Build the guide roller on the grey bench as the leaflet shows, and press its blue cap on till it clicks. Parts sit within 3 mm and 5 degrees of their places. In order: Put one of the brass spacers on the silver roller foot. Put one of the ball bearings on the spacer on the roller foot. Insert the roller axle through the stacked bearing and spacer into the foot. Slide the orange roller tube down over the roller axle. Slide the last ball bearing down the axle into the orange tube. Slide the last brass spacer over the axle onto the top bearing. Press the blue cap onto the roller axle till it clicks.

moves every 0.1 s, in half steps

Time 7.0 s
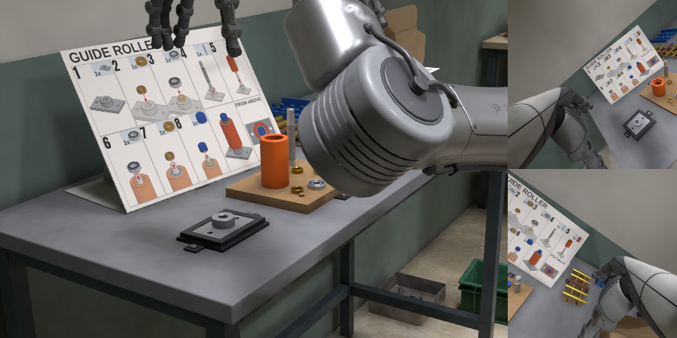C518 R548541610500600500430500571104t509490633i525612635m507613635r489613631e642512629 L481530482500600500570500429104t509510633i525388635m506387635r489387631e522537400

R504498500 L504498498
Li499500500m500502500
Li497500500m499521498r499511501
R502498499 Li494500500m498547484r499545493
Li493500500m500557458r500563468
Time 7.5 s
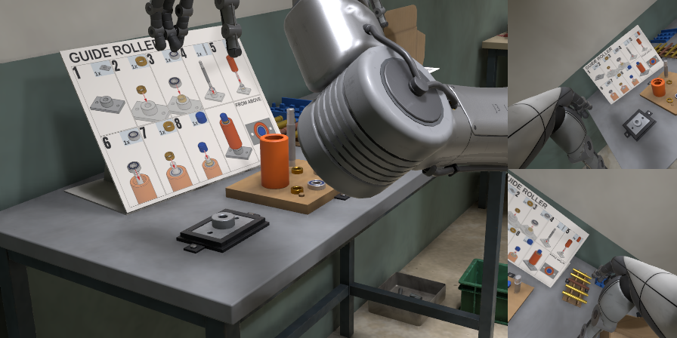C518 R548540610500600500430500571104t509490633i525612635m507613635r489613631e642512629 L481531481500600500570500429093t509510633i521388635m505414631r488406632e522537400

Lm502539455r501551444
Lm502515469r502522452
Lm501504488
Lm500501493r500500492
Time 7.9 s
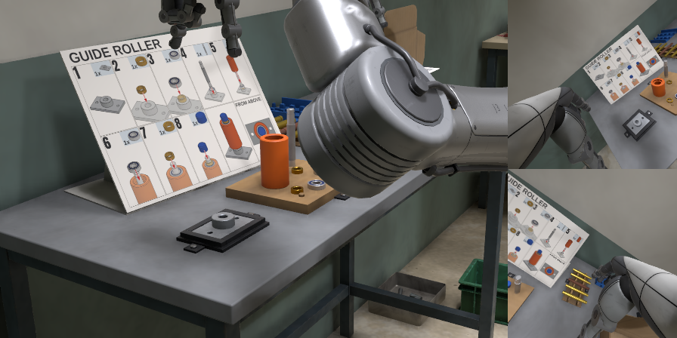C518 R548541610500600500430500571104t509490633i525612635m507613635r489613631e642512629 L481531481500600500570500429073t509510633i517389635m507453585r489457574e522537400

Lm500500495r500500497
L503498501
L502504506499498498500
L501516513500494496500e490510508
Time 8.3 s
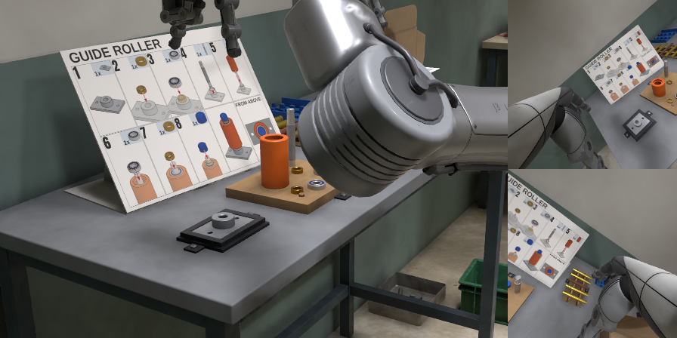C518 R548540610500600500430500571104t509490633i525612635m507613635r489613631e642512629 L481531482501600500570499429073t509510633i517389635m507453580r489457571e522537400

L498528520501488493500e483518516
L496538532503486490500e477524522
L498546544503484490500e473528528
L503550555501482491500e468528537
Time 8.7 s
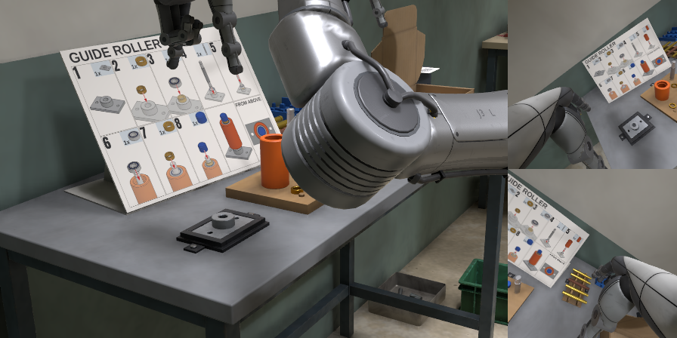C518 R548541610500600500430500571104t509490633i525612635m507613635r489613631e642512629 L480539488507600501577495436073t509510633i517389635m507453580r489457571e517542405

R504498500 L508552568500482489500e464524545
L514548576501484491500e462518555
L521544582500486494500e460516562
L524536581499486498500e463512563
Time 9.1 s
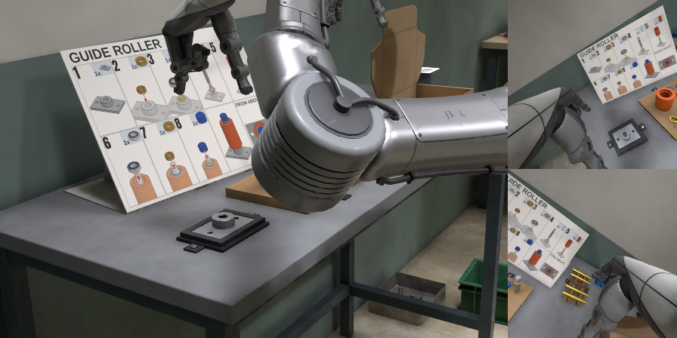C518 R548540610500600500430500571104t509490633i525612635m507613635r489613631e642512629 L482549504514599502583489446073t509510633i517389635m507453580r489457571e510545415

L527530576500488500500e467504563
L528524569498490501500e473498554
L527516556499494503500e478496548
L523510540501496502500e485500537
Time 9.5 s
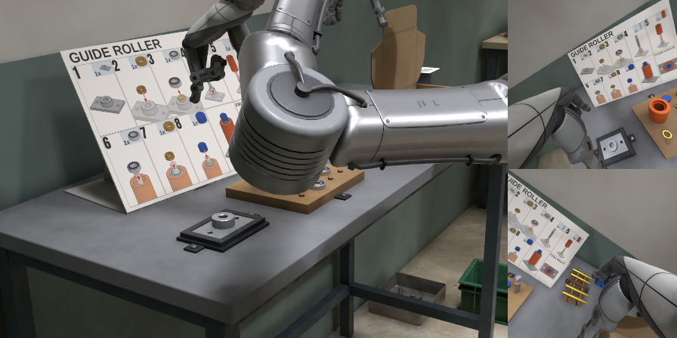C518 R548541610500600500430500571104t509490633i525612635m507613635r489613631e642512629 L487555518513599501587489452073t509510633i517389635m507453580r489457571e504545426

L514504524e490504523
Le496502510
hold
L504498498
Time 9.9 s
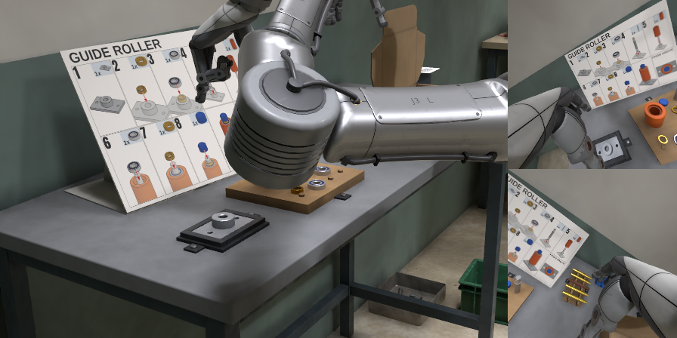C518 R548540610500600500430500571104t509490633i525612635m507613635r489613631e642512629 L489556521513599501588489453073t509510633i517389635m507453580r489457571e503544429

hold
hold
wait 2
L506496500
hold
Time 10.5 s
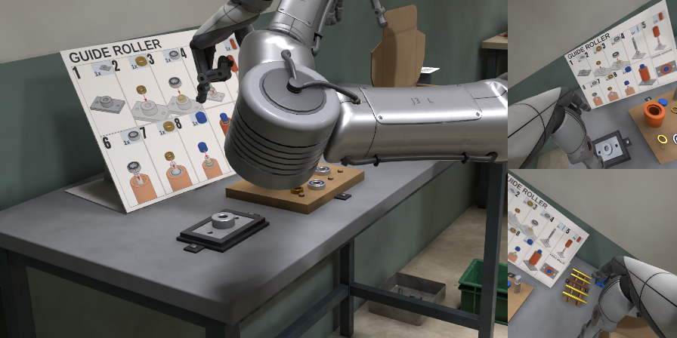C518 R548541610500600500430500571104t509490633i525612635m507613635r489613631e642512629 L489556521513599502588489453073t509510633i517389635m507453580r489457571e503545429

hold
hold
R511486506500502500500 L512510508500494500500t501495501i500503501e499494503
R521470513500504500500 L525526518501488497500t501492501i499506501e497490510
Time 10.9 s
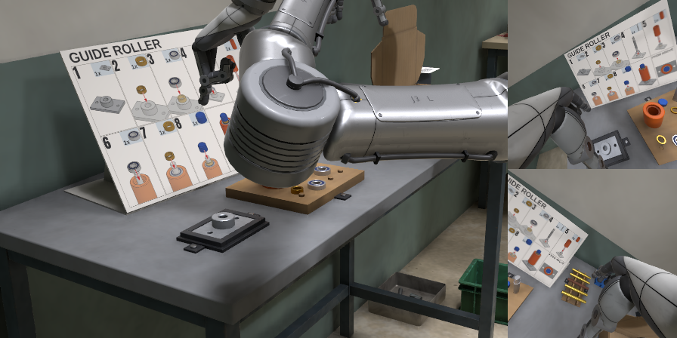C518 R549539611500600500431500572104t509490633i525612635m507613635r489613631e642512629 L490558522513599502589489455069t509507634i517391635m507453580r489457571e503544429

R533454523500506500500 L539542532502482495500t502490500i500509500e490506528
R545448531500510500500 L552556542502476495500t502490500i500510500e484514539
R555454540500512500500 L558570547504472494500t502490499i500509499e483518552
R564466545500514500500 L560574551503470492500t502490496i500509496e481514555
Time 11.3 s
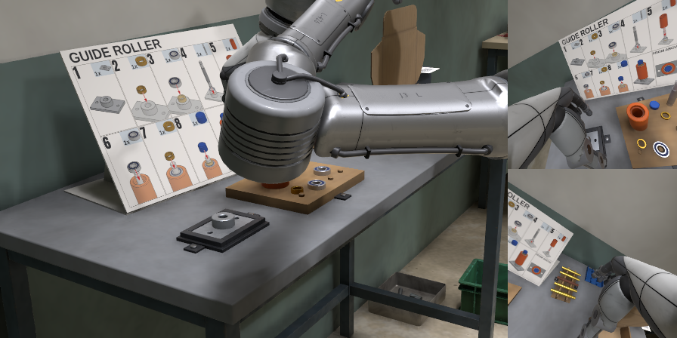C518 R558530617500600500436500577104t509490633i525612635m507613635r489613631e649508630 L501570531517598507595486471048t511493633i516405635m507453580r489457571e501545435

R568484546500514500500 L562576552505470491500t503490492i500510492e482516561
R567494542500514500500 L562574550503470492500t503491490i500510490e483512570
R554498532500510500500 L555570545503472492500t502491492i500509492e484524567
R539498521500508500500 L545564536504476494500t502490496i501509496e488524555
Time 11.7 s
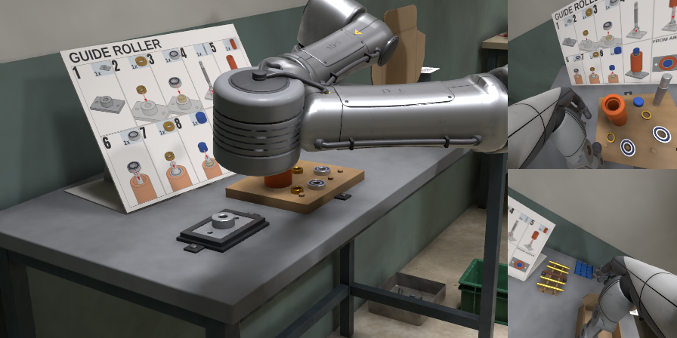C518 R570528626499600500443500582104t509490633i525612635m507613635r489613631e661508632 L512586542520597513598481491028t515480623i517419624m507453580r489457571e497548449

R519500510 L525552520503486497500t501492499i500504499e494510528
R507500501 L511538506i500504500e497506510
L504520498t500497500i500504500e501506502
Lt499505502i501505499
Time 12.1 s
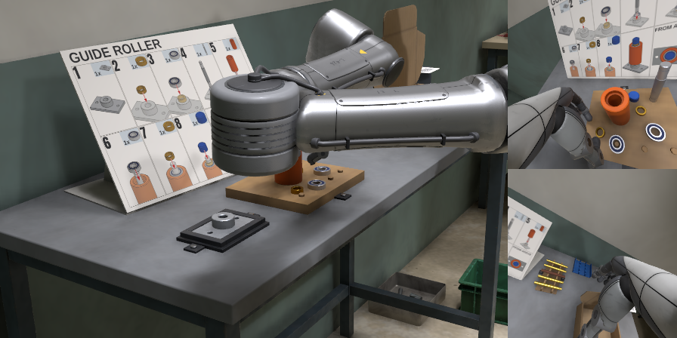C518 R571529626500600500444500583104t509490633i525612635m507613635r489613631e663508633 L515593543520597514598480495019t516474622i517425624m507453580r489457571e497550452

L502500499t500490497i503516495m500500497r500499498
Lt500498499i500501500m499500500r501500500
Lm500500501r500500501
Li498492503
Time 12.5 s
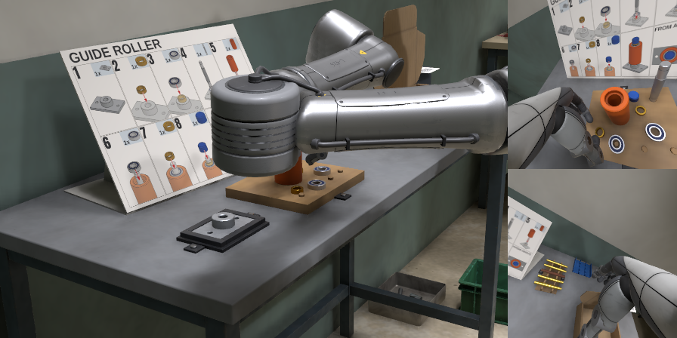C518 R571528626500600500444500583104t509490633i525612635m507613635r489613631e663508633 L515593544521597514598480495016t516472622i518427623m507453580r489457571e497550452

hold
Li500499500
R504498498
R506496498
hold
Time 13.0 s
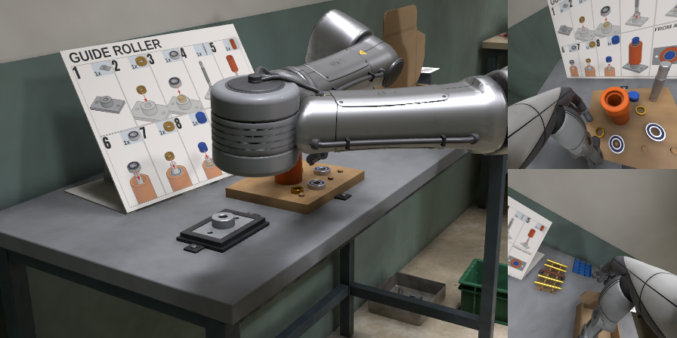C518 R572528626500600500444500583104t509490633i525612635m507613635r489613631e663508633 L515593544521597514598480495018t516473622i517426624m507453580r489456572e497550452

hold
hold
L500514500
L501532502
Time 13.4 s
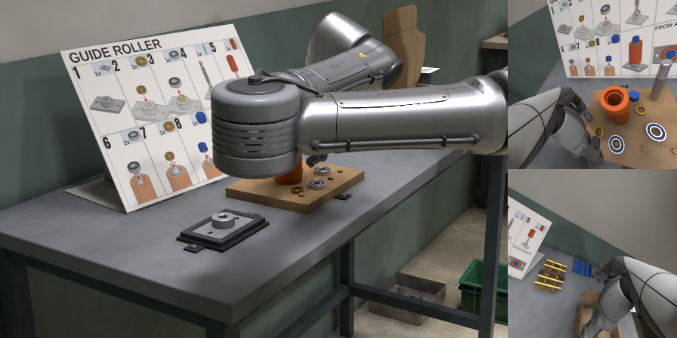C518 R572528626500600500444500583104t509490633i525612635m507613635r489613631e663508633 L514595544521597514598480495018t516473622i517426624m507453580r489456572e497551452

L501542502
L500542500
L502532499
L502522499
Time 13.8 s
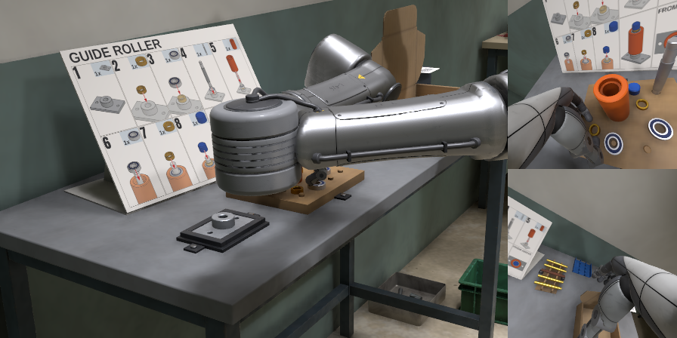C518 R572528626500600500444500583104t509490633i525612635m507613635r489613631e663508633 L514603544521597514598480495018t516473622i517426624m507453580r489456572e497556452

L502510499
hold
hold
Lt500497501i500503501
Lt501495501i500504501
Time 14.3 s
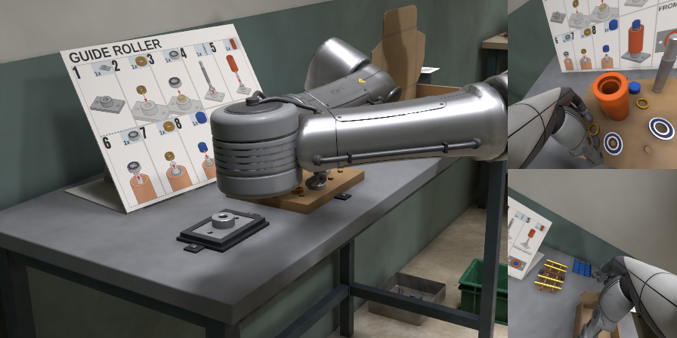C518 R572528626500600500444500583104t509490633i525612635m507613635r489613631e663508633 L514604544520597515598480495017t516472622i518427623m507453580r489456572e497557452

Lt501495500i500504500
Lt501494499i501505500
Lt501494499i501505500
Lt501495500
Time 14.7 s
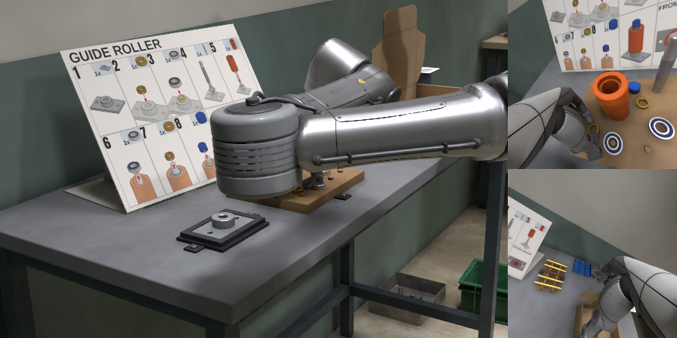C518 R572528626500600500444500583104t509490633i525612635m507613635r489613631e663508633 L514604544520597514598480495007t517466622i519433624m507453580r489456572e497557452

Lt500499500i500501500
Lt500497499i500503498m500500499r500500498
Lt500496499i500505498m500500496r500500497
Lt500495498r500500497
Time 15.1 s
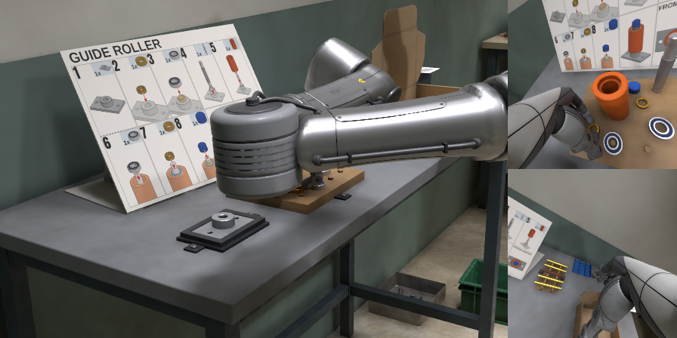C518 R572528626500600500444500583104t509490633i525612635m507613635r489613631e663508633 L514604544521597514598480495006t517465622i518434623m507453577r489456569e497557452

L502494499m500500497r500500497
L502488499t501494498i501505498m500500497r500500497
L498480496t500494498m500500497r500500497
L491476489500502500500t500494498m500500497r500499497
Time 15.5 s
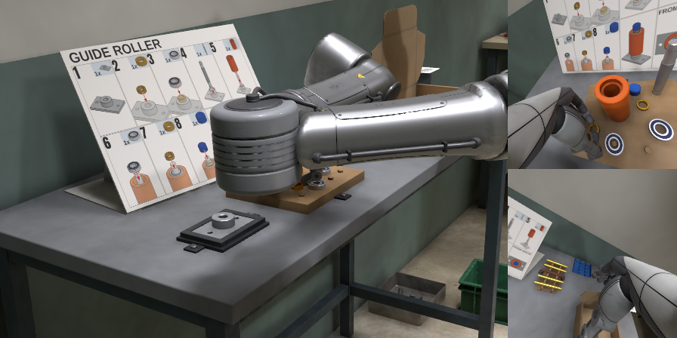C518 R572528626500600500444500583104t509490633i525612635m507613635r489613631e663508633 L514601544521597515598480495006t517465622i519434623m507453574r489456565e497556452

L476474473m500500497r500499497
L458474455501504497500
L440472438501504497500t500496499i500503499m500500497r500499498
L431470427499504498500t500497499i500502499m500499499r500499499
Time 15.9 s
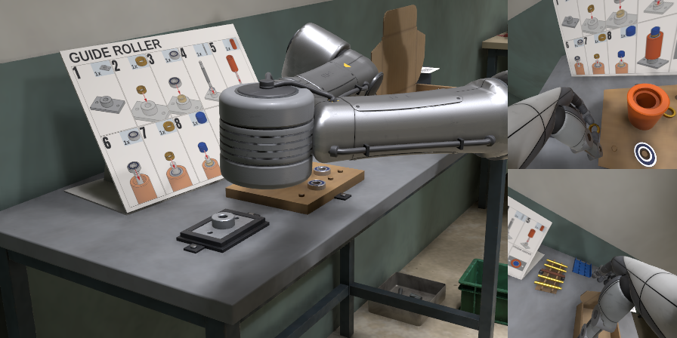C518 R572528626500600500444500583104t509490633i525612635m507613635r489613631e663508633 L504596533522596514597479492006t517465622i518434623m507453570r489455562e500549439

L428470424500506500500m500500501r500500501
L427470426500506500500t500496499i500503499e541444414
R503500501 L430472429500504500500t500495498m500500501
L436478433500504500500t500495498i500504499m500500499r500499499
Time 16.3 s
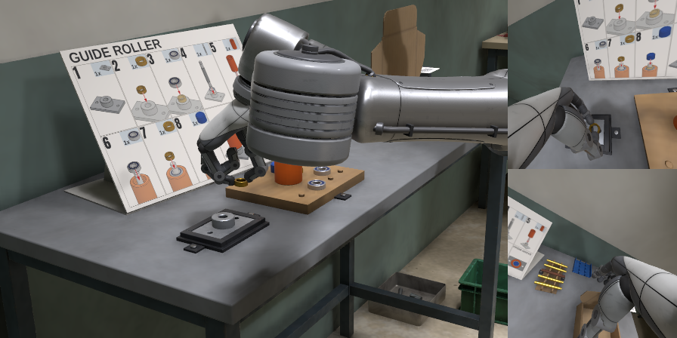C518 R572528626500600500444500583104t509490633i525612635m507613635r489613631e663508633 L489591518524596513597478488006t517465622i518434623m507452571r489455563e508538420

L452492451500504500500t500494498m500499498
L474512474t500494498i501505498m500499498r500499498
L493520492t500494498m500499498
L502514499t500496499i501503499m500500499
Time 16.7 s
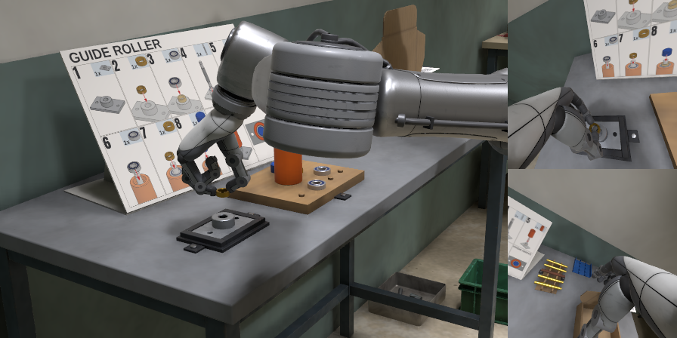C518 R572528626500600500444500583104t509490633i525612635m507613635r489613631e663508633 L483593513524596513597477487006t517465622i519434623m507451569r489454561e512535414

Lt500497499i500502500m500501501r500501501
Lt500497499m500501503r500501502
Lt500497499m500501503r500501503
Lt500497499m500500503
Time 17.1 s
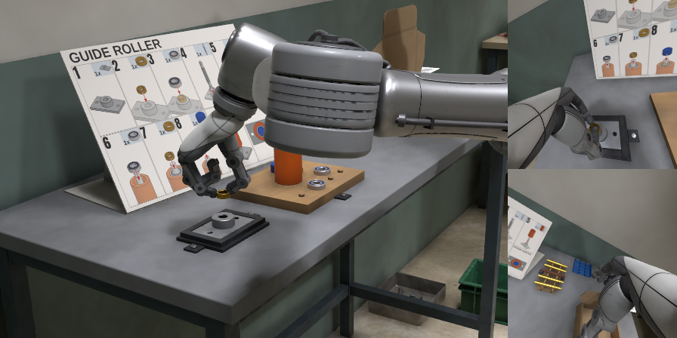C518 R572528626500600500444500583104t509490633i525612635m507613635r489613631e663508633 L483593513524596513597478487006t517465622i518433624m507453572r489455564e512535414

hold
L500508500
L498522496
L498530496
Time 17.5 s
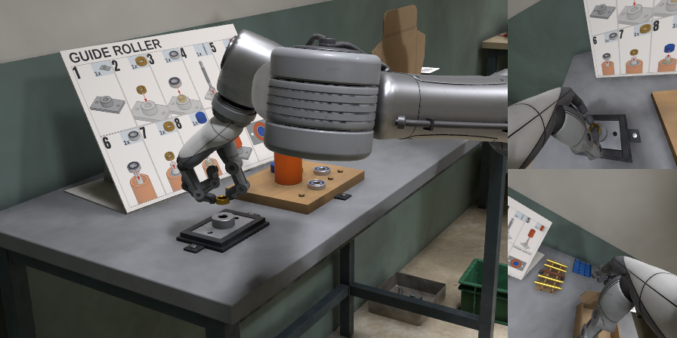C518 R572528626500600500444500583104t509490633i525612635m507613635r489613631e663508633 L483595513524596513597478487006t517465622i518433624m507452573r489455565e512536414

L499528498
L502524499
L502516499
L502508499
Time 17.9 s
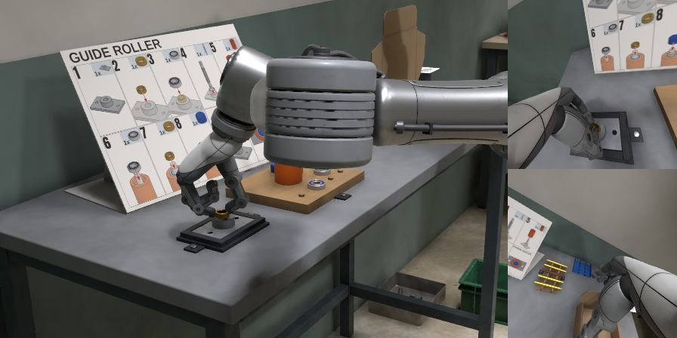C518 R572528626500600500444500583104t509490633i525612635m507613635r489613631e663508633 L482601513524596513597478487006t517465622i518433624m507452573r489455565e512538414

L502502499
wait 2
Lt500497499
L503498501t500499500i500501500
L504496500t500501500i500499500
L504494500
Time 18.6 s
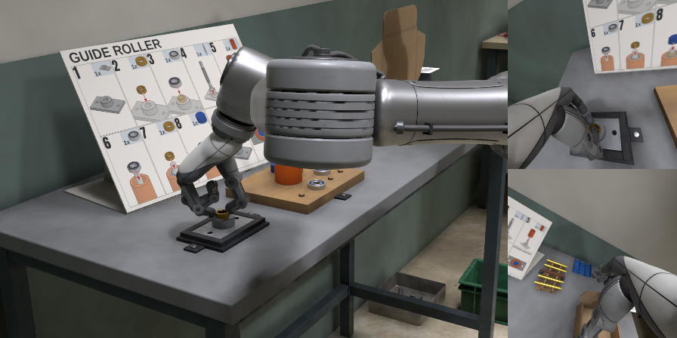C518 R572528626500600500444500583104t509490633i525612635m507613635r489613631e663508633 L482601513524596513597478487007t517466622i518433624m507452573r489455565e511538414

L502486499t500501500i500499500
L504476500t500501500i500498500
L515474509498496501500t499504500i499496500m500500503r500501503
L529478523498492501500t499508500i499493500m500501505r500501505
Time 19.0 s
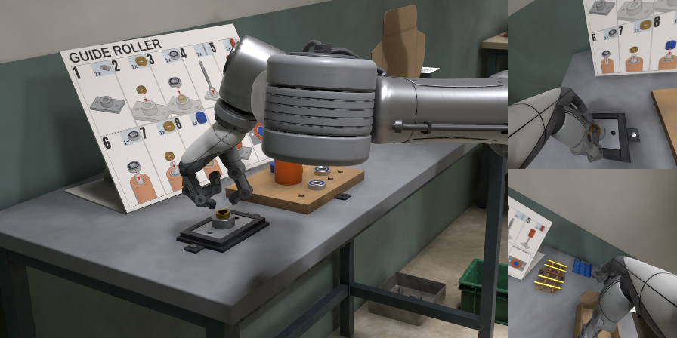C518 R572528626500600500444500583104t509490633i525612635m507613635r489613631e663508633 L484597514523596513597478489011t517468622i518429624m507453575r489456566e511537415

L550482542496486500500t499510500i499491500m500501505r500501505
L567482559492480501500t499508500i499492500m500500504e453538580
L577482568490476502500r500500502e448538610
L581482571490476502500
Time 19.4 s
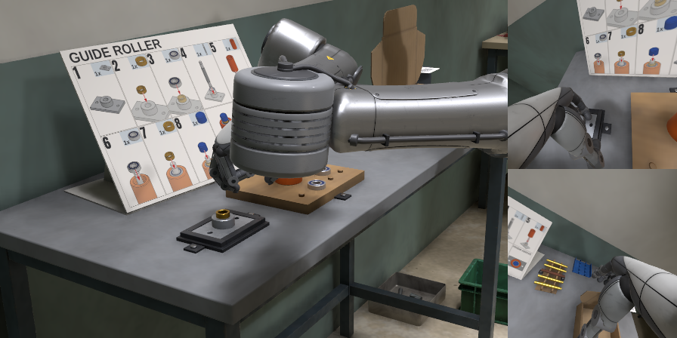C518 R572528626500600500444500583104t509490633i525612635m507613635r489613631e663508633 L497594526521597511598479504025t515478622i517420624m507453580r489456571e503543429

L583482570489476500500t500501500e459512633
L583480572489476500500e469478636
L583480572490476502500e483450643
L580482569490476502500e495438636
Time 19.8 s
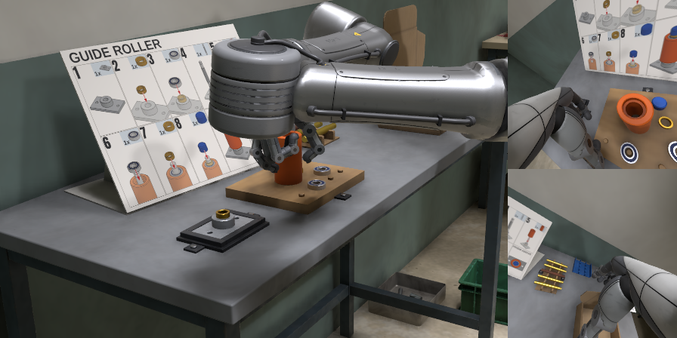C518 R572528626500600500444500583104t509490633i525612635m507613635r489613631e663508633 L514591540518598508595481523026t515478622i517420624m507453580r489456571e497540456

L570488560492478501500e507436618
L558496547494482500500e515440595
L535510527497490499500e513460557
L515520509e508474525
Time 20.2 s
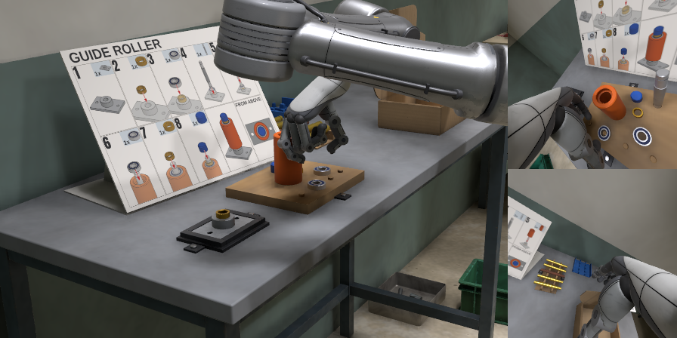C518 R572528627500600500444500583104t509490633i525612635m507613635r489613631e663508633 L523591549517598506592482534026t515478622i517420624m507453580r489456571e499528475

L504518500499500498500e504484509
Le504488505
L499500498
hold
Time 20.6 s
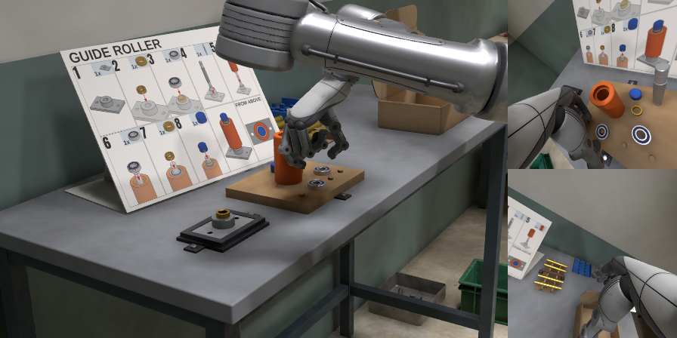C518 R572528626500600500444500583104t509490633i525612635m507613635r489613631e663508633 L523593549517598506592482534026t515478622i517420624m507453580r489456571e500525476

hold
hold
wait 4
L502516499
L502532499
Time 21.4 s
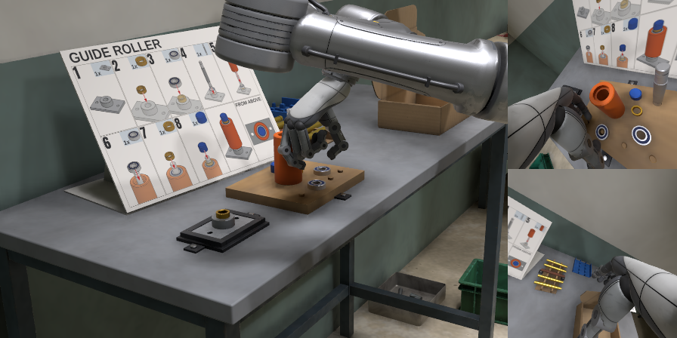C518 R572528626500600500444500583104t509490633i525612635m507613635r489613631e663508633 L523594549517598506592482534026t515478622i517420624m507453580r489456571e500526476

L502540499
L501540497
L501530497
L502520499
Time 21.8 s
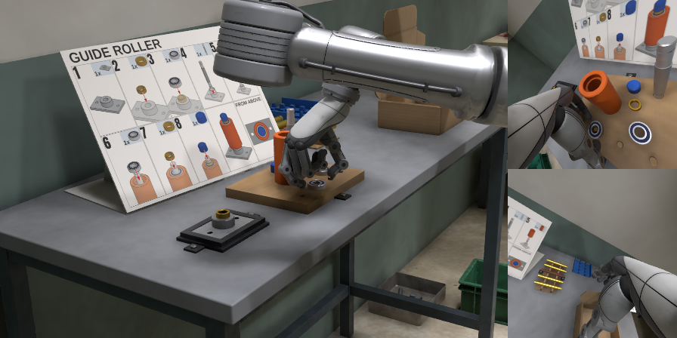C518 R572528626500600500444500583104t509490633i525612635m507613635r489613631e663508633 L523602549517598506592482534026t515478622i517420624m507453580r489456571e499531478

hold
L504504498
hold
hold
Lt500496500i500503501
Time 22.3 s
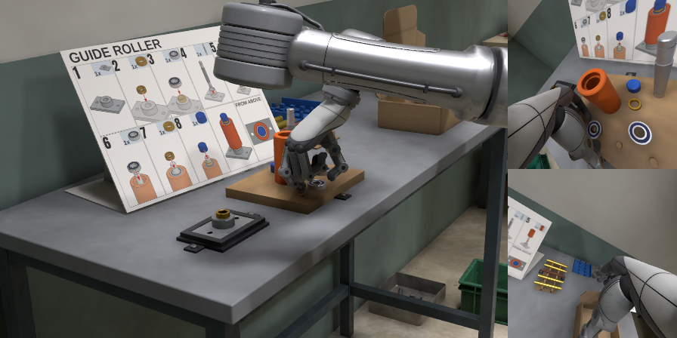C518 R572528626500600500444500583104t509490633i525612635m507613635r489613631e663508633 L523603549517598506592482534025t515478622i517421623m507453580r489456571e499532478

Lt501495500i501504501
Lt501495500
Lt501495500i501504501
Lt501495500i500504501
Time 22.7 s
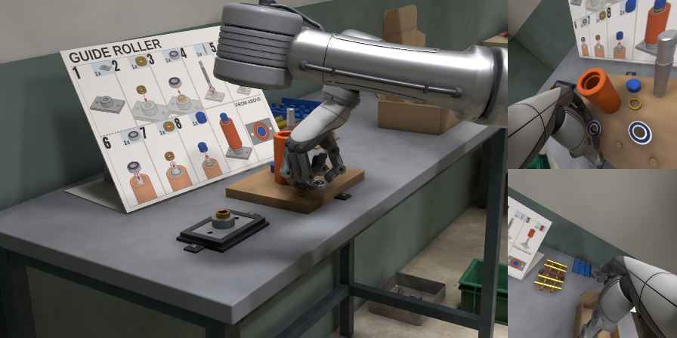C518 R572528626500600500444500583104t509490633i525612635m507613635r489613631e663508633 L523603549517598506592482534017t516472622i518426623m507453580r489456571e499532478

Lt501495500i500504501
Lt501495500i500504501
Lt500498500i500501500
Lt500496498i500504498m500500498r500500498
Lt501494498i501505498m500500496r500500497
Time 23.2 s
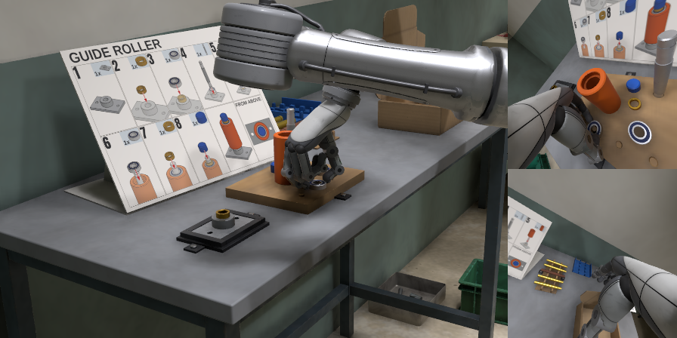C518 R572528626500600500444500583104t509490633i525612635m507613635r489613631e663508633 L523603549517598506592482534013t516470622i518428623m507453579r489456571e499532478

L502498499t500494498i501506498r500500497
L502490499m500500497r500500497
L498482496m500500497r500500497
L495476493500502500500m500500497r500500497
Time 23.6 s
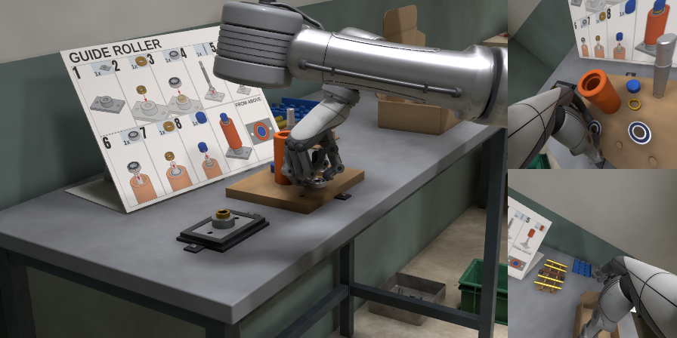C518 R572528626500600500444500583104t509490633i525612635m507613635r489613631e663508633 L523602549517598506592482534013t516470622i518429623m507453575r489456566e499531477

L480474478502508499500m500500497r500499497
L455474458502514499500m500500497r500499497e498482427
L434474438500520500500
L424470430500524500500m500500497r500499497
